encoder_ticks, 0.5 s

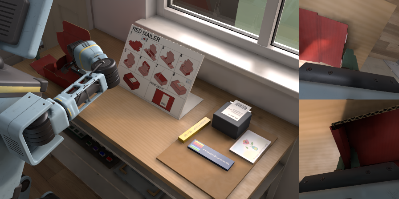R joints 127 8 -101 78 92 -80 77, 558 2 15, 6 -2 -100, 11 99 -1, 9. L joints 122 52 -92 81 87 -85 22, 599 378 25, 5 2 -100, 12 99 2, 0. Torso joints 305. Base. Camera -374 -970 1009, 65 41 -64, 54 -84 0
3491,2137,898,2937,3092,1135,2921,9,3437,2643,999,2972,3042,1086,2303,0,305,0,0,2048

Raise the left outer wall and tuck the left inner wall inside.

3482,2124,888,2922,3088,1134,2918,8,3438,2632,1015,2984,3056,1077,2321,0,304,0,0,2048
